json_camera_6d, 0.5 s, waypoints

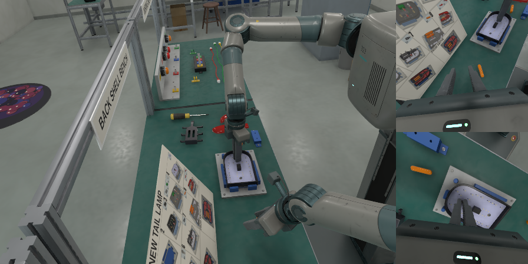R 162 106 1185, 10 79 60, 34 54 -77, 7. L 165 262 849, -31 40 86, 75 -45 48, 40. Base. Camera 1705, -10 -79 -60
{"right": {"position": [0.162, 0.106, 1.185], "rotation": [0.935, -0.279, 0.218, 0.341, 0.542, -0.768], "gripper": 0.007}, "left": {"position": [0.165, 0.262, 0.849], "rotation": [-0.582, -0.796, 0.165, 0.753, -0.451, 0.478], "gripper": 0.040}, "base": [0.000, 0.000, 0.000]}

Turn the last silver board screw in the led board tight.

{"right": {"position": [0.163, 0.106, 1.185], "rotation": [0.650, 0.408, -0.642, -0.754, 0.453, -0.475], "gripper": 0.000}, "left": {"position": [0.165, 0.261, 0.848], "rotation": [-0.582, -0.796, 0.165, 0.753, -0.451, 0.479], "gripper": 0.040}, "base": [0.000, 0.000, 0.000]}
